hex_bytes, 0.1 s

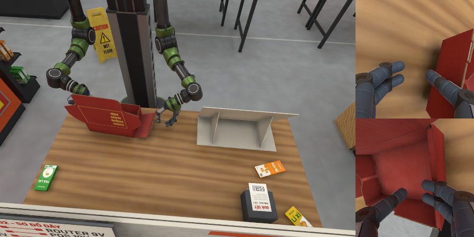R -421 855 713, 46 87 -17, -85 49 20, 22, tips 0 -20 146, 12 19 146, -12 18 146. L -55 893 655, -43 84 -33, -89 -46 -3, 32, tips 0 25 145, 12 -24 147, -12 -24 147. Base. Camera 955, 2 80 61, 100 -2 0

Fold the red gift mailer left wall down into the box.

800800800800800800AE78008008008008008008008008007DC85881C800800800C03800800800800800800800800800800800800
